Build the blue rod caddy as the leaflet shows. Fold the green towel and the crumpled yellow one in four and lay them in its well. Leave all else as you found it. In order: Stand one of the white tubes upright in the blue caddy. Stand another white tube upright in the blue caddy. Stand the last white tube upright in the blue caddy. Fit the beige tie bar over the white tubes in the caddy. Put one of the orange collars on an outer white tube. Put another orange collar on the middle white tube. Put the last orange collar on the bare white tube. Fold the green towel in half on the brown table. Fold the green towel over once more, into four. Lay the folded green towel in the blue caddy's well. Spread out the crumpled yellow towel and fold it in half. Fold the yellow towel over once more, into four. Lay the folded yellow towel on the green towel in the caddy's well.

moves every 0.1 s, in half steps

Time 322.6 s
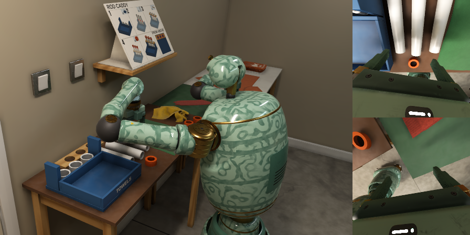C525 R588670689500600500562500579110e537641645 L461670566501600499561500579110e451627495

hold
R503498499500502500500
R509496496499508497500
R521492491498518492500 L503498499
R536486484497528485500
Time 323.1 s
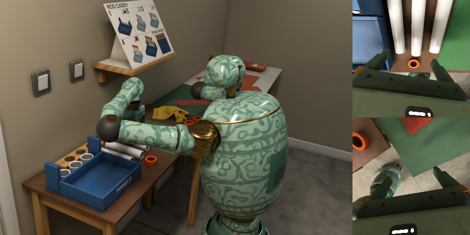C525 R590669688503600499567498574110e537642646 L461670566501600499561500579110e451627495

R551478478495540479500
R560470469497554473500
R566462459499566468500
R570454447501576462500
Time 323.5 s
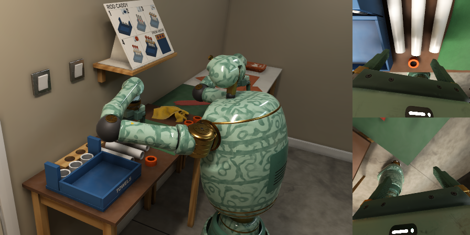C525 R603663682521598493589484544110e540646649 L461670566501600499561500579110e451627495

R570444438504586455500
R565434428510596448500e528534524
R552426417516602442500e530536524
R536420406524608436500e537542525
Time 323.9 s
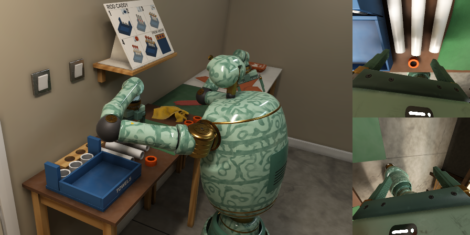C525 R616649666545586476583450476110e547653655 L461670566501600499561500579110e451627495

R517418398531614428500e541546525
R496420395539616421500e546546525
R473426392545618413500e551546523
R448438387551620407500e559546526
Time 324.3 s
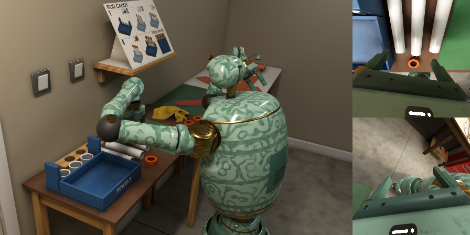C525 R615632644558565452498442419110e556663660 L461670566501600499561500579110e451627495

R427456384555626405500e572540531
R409478391554630411500e588528539
R401500409550630422500e599510543
R397520434546630434500e608498544
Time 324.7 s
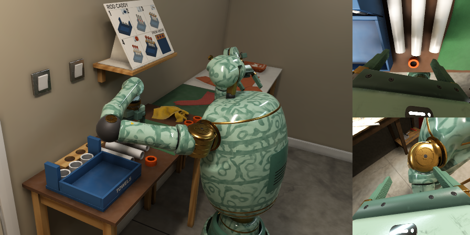C525 R596627621538556426410506457110e574668668 L461670566501600500561500579110e451627495

R394538465543626442500
R397552496542622448500
R405560523540620451500e611474522
R422564546540616456500e601470515
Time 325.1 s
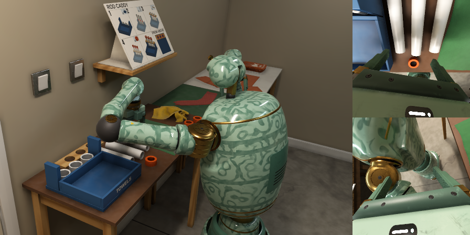C525 R574637619496573431424543550110e598664675 L462670566501600500561500579110e451627495

R439566565538610459500e596466507
R456562576537602466500e592462503
R474554584538594473500e583458498
R490546584537584479500e572462494
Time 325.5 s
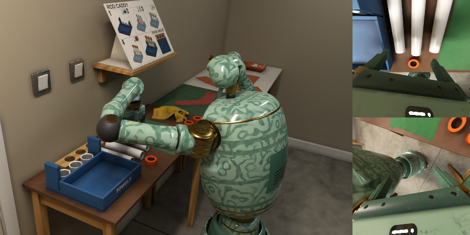C525 R564651635478591466494534594110e617657676 L462670566501600500561500579110e451627495

R501536581533574482500e561466493
R510528574530564487500
R514520565528556490500
R516514554524546493500
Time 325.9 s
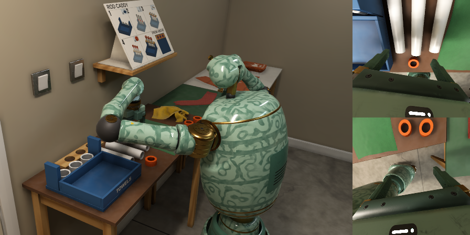C525 R565658651479598498544511589110e629650674 L462670566501600500561500579110e451627495

R514508542519534494500
R511504529514522496500
R509502516508514498500
hold
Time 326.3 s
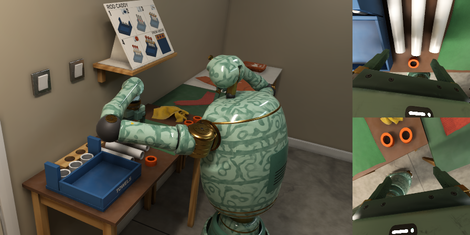C525 R568659658484598512561501579110e634646672 L462670566501600499561500579110e451627495

R502498501
R500498500
hold
L500500500
R501502498 L500502500
Re499504497 Le503498499
